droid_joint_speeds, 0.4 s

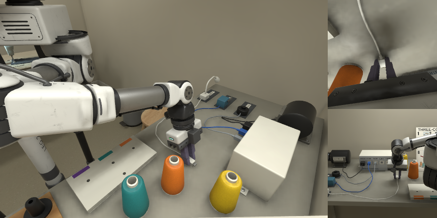R joints 96 103 -99 132 -104 76 -85, 582 -241 16, 16 -25 -96, 83 56 -1, 17. Torso joints 567. Base. Camera 435 -561 436, 16 81 -56, 98 -18 1

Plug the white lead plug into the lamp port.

[0.02, 0.05, 0.10, 0.00, 0.11, 0.03, -0.04, 1.00, 0.000, 0.000, 0.000, 0.000]
